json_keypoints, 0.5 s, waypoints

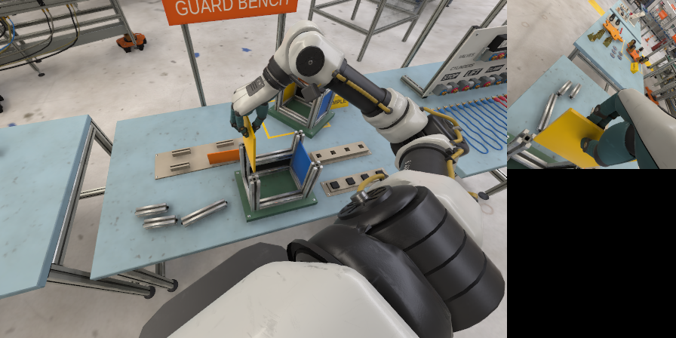R 371 -256 391, 8 0 -100, 34 94 3, 1, tips 15 38 124, 23 54 125, 6 54 125, -10 43 57, -21 39 54. Base. Head -35 55. Camera 49 -47 766, 47 -33 -82, -57 -82 0
{"arm": {"points": [360.5, -256.3, 511.0, 366.9, -265.8, 391.0, 374.1, -245.9, 391.7], "thumb": [14.8, 37.9, 123.9], "index": [22.9, 53.9, 125.4], "middle": [6.0, 54.2, 124.7], "ring": [-10.1, 42.7, 56.5], "little": [-20.9, 39.2, 53.5]}, "base": [0.0, 0.0, 0.000], "head": [-0.609, 0.959]}

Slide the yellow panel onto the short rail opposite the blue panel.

{"arm": {"points": [361.2, -258.3, 498.4, 367.8, -266.9, 378.5, 374.6, -248.1, 379.2], "thumb": [17.1, 56.0, 117.2], "index": [21.2, 44.7, 121.6], "middle": [5.7, 47.1, 121.8], "ring": [-10.3, 43.0, 56.1], "little": [-20.3, 39.3, 53.7]}, "base": [-0.1, -0.4, 0.000], "head": [-0.608, 0.959]}
